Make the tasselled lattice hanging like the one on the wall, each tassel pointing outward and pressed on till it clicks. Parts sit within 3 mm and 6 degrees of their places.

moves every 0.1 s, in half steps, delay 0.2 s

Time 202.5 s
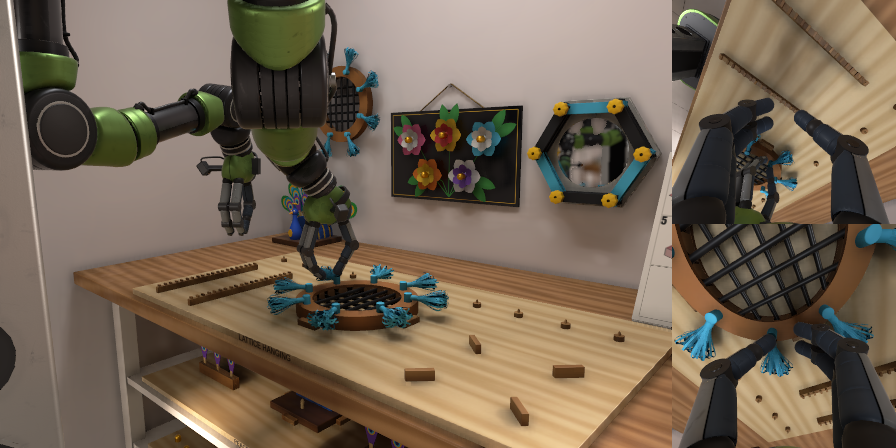C510 R495563488500600500409500458020t500482645i512519647m488519647e485488397 L452546508497600491524510597022t500520646i512481647m488481647e406499423

R518424473t500497500
R532416452t500503498
R549424426t500504497
R568446401498500503500 L500498496
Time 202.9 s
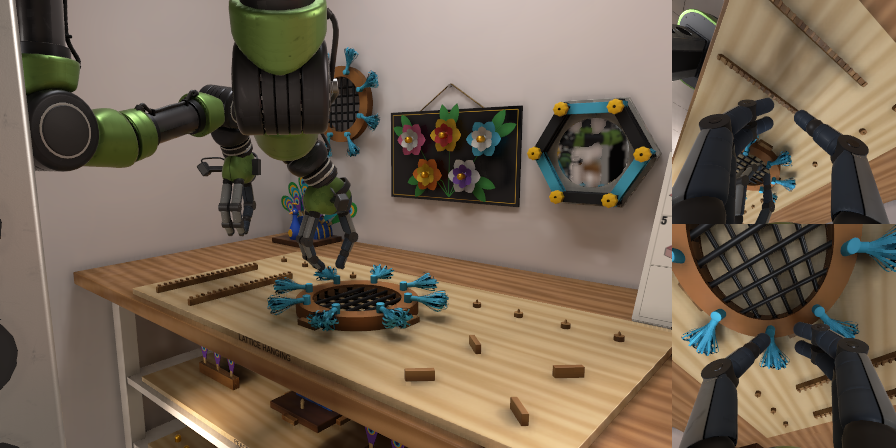C510 R496557486498600498409497458026t500475649i512519647m488519647e486490394 L452546509497599490524510597022t500520646i512481647m488481647e406499423

R585464383
R595482370498500503500
R599490363498500503500
R600496361498500503500
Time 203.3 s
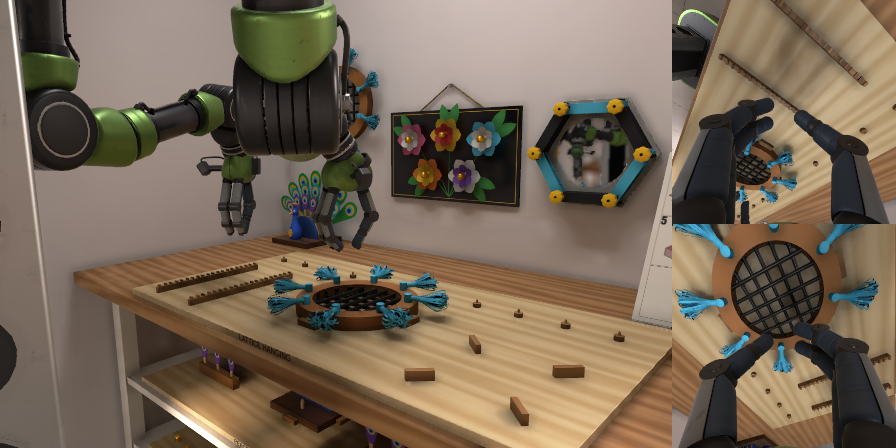C510 R505547473496600498409496458022t500480646i512519647m488519647e489495380 L452546508497599490524510597022t500520646i512481647m488481647e406499423

R599498358498500503500
R598500360
R598500360498500503500
R597500362
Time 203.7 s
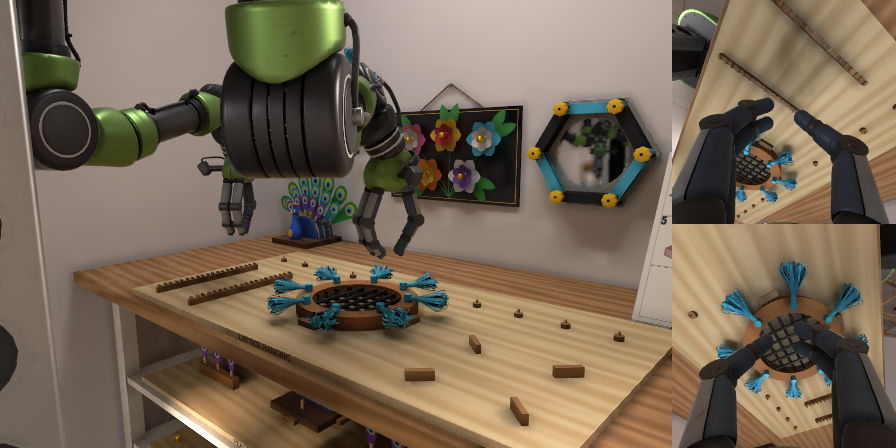C510 R522546451494600497410493458022t500480646i512519647m488519647e491499361 L452546508497599490524510597022t500520646i512481647m488481647e406499423

R594500367
R584498380497500501500
R572498398
R551498426
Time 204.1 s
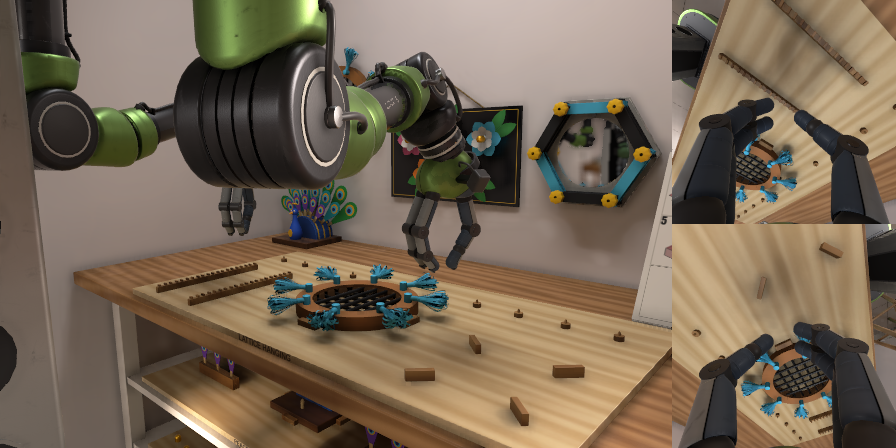C510 R537546429492600497410491458022t500480646i512519647m488519647e486500348 L452546508497599490524510597022t500520646i512481647m488481647e406499423

R534500448
R519500471500500500500
hold
hold
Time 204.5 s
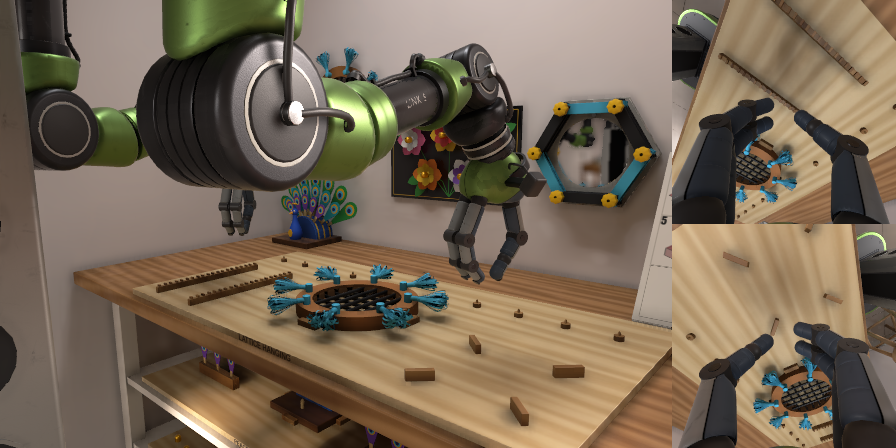C510 R547546415491600496410490458022t500480646i512519647m488519647e482499344 L452546508497599490524510597022t500520646i512481647m488481647e406499423

hold
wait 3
R497500501
hold
hold
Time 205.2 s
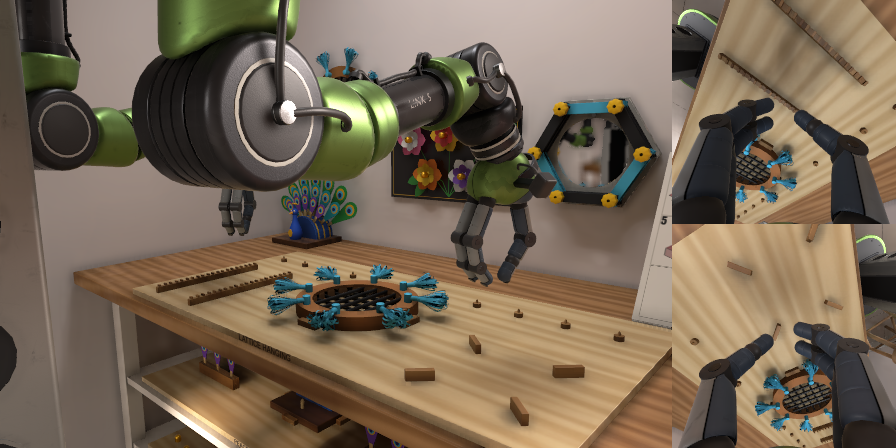C510 R549546414491600496410490458022t500480646i512519647m488519647e481499344 L452546508497599490524510597022t500520646i512481647m488481647e406499423

hold
hold
hold
hold
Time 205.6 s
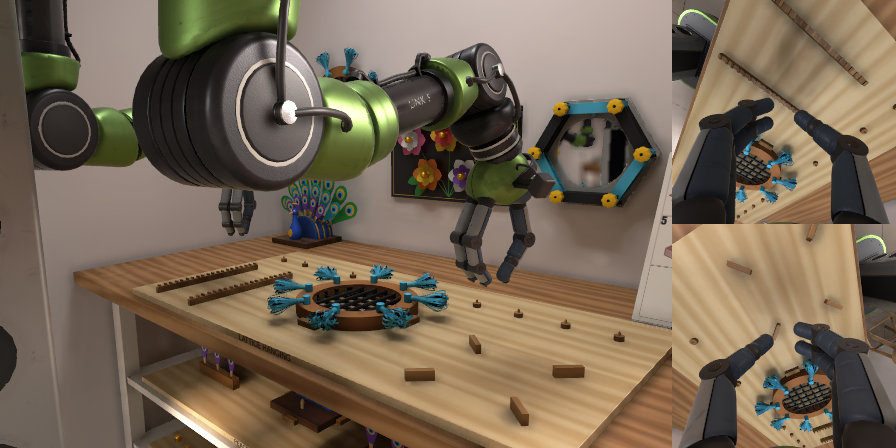C510 R548546414491600496410490458022t500480646i512519647m488519647e481499344 L452546508497599490524510597022t500520646i512481647m488481647e406499423

hold
hold
hold
hold
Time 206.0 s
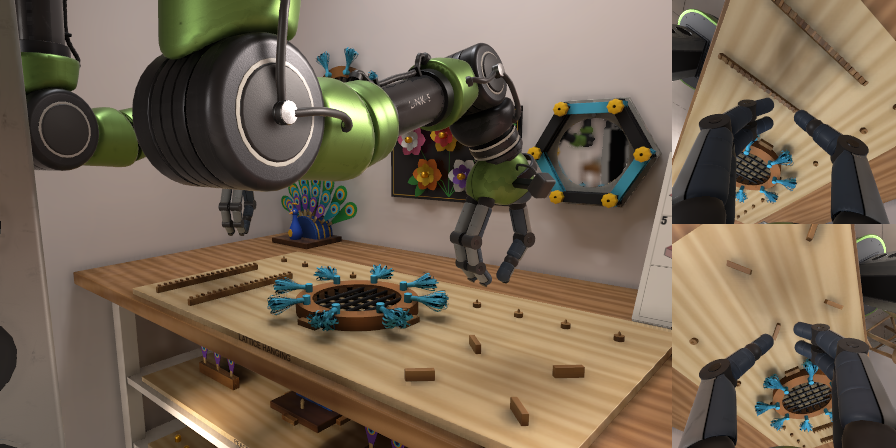C510 R548546414491600496410490458022t500480646i512519647m488519647e481499344 L452546508497599490524510597022t500520646i512481647m488481647e406499423

hold
hold
hold
hold
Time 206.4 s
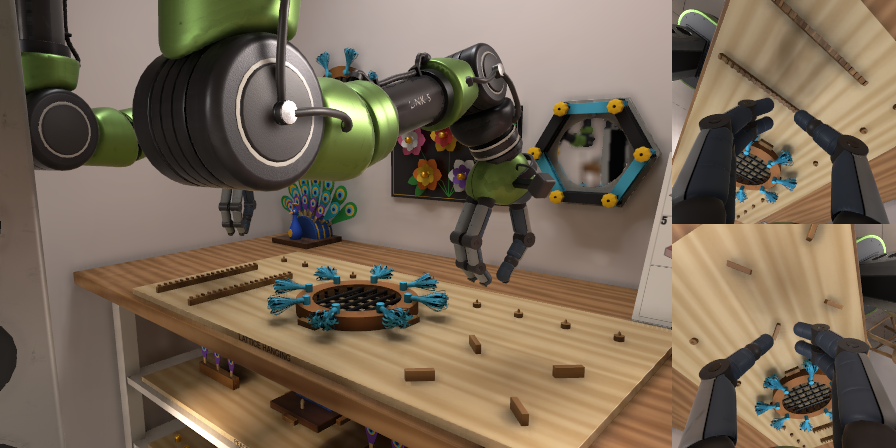C510 R548546414491600496410490458022t500480646i512519647m488519647e481499344 L452546508497599490524510597022t500520646i512481647m488481647e406499423

done
